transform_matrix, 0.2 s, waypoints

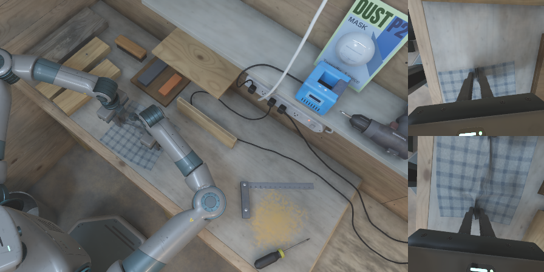R 598 -4 13, 0 0 -100, 99 10 0, 18. L 578 192 13, 0 0 -100, 99 10 0, 18. Base. Camera 318 -373 1193, 34 19 -92, 61 -79 6
right matrix: -0.100 0.995 0.002 0.598 0.995 0.100 -0.004 -0.004 -0.004 0.001 -1.000 0.013; gripper: 0.018
left matrix: -0.100 0.995 0.000 0.578 0.995 0.100 0.001 0.192 0.001 0.000 -1.000 0.013; gripper: 0.018
base: 0.000 0.000 0.000

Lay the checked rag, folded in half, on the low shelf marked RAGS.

right matrix: -0.087 0.996 0.005 0.598 0.996 0.087 -0.002 -0.004 -0.003 0.004 -1.000 0.012; gripper: 0.012
left matrix: -0.106 0.994 0.003 0.578 0.994 0.106 -0.001 0.192 -0.001 0.003 -1.000 0.012; gripper: 0.012
